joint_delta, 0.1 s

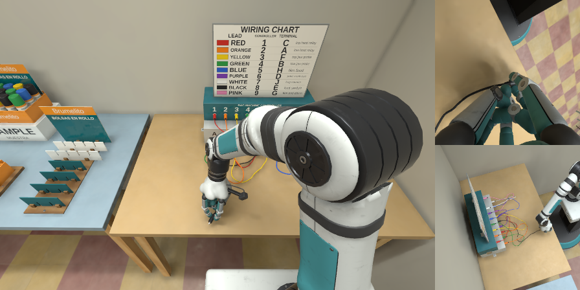R joints -25 15 125 14 56 -79, 362 201 887, -31 8 -95, -7 99 10, 18, tips 0 24 108, 19 -8 154, 6 13 151, 5 -11 124, 24 9 78. Torso joints 608. Base. Head 0 45. Camera 23 188 1557, 71 0 -71, 0 -100 0

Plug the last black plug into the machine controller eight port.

R509472489477541475506t500504492i495505498m503495499r508495488l498498513 B500500500
